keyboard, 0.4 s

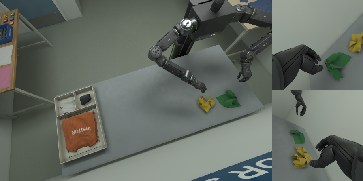R 465 985 372, 33 93 -17, 82 -37 -43, 41, tips 13 12 105, 18 65 105, 4 66 106, -10 66 102, -24 67 92. L 800 985 447, 3 97 -24, -13 24 96, 12, tips 13 -27 104, 18 -52 106, 4 -51 105, -11 -52 102, -23 -54 92. Base. Camera 1187, -6 93 35, 100 7 0

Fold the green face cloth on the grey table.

B 3 18 0.0
